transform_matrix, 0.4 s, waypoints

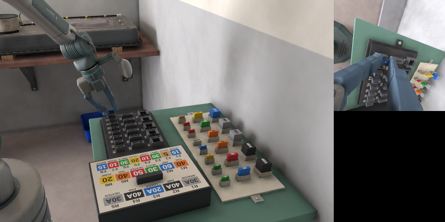R 363 291 867, 36 7 -93, 91 17 37, 18. Base. Camera 450 -644 1336, 10 88 -46, 99 -11 0
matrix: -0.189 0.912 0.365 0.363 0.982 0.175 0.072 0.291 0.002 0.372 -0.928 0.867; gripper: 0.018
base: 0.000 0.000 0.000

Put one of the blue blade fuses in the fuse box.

matrix: -0.189 0.912 0.365 0.363 0.982 0.175 0.072 0.290 0.002 0.372 -0.928 0.846; gripper: 0.000
